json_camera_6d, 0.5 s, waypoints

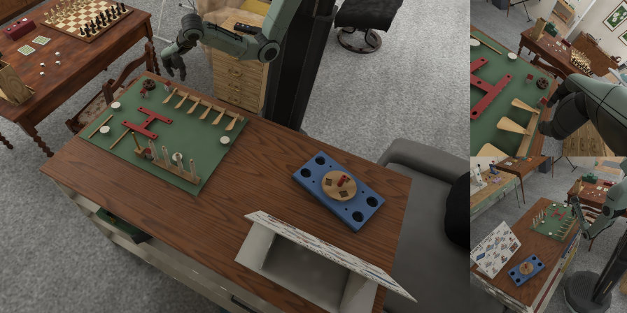R -241 -337 1247, 7 62 78, -82 -41 40, 21, tips 19 28 149, 20 84 150, 8 52 90, -13 49 80. Base. Camera 1851, 2 -57 -82
{"arm": {"position": [-0.241, -0.337, 1.247], "rotation": [-0.567, 0.672, -0.477, -0.821, -0.410, 0.398], "gripper": 0.021, "thumb": [0.019, 0.028, 0.149], "index": [0.020, 0.084, 0.150], "middle": [0.008, 0.052, 0.090], "ring": [-0.013, 0.049, 0.080]}, "base": [0.000, 0.000, 0.000]}

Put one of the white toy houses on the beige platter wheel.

{"arm": {"position": [-0.300, -0.349, 1.308], "rotation": [-0.691, 0.588, -0.421, -0.721, -0.512, 0.468], "gripper": 0.021, "thumb": [0.019, 0.028, 0.149], "index": [0.019, 0.084, 0.150], "middle": [0.008, 0.052, 0.090], "ring": [-0.013, 0.049, 0.080]}, "base": [0.000, 0.000, 0.000]}
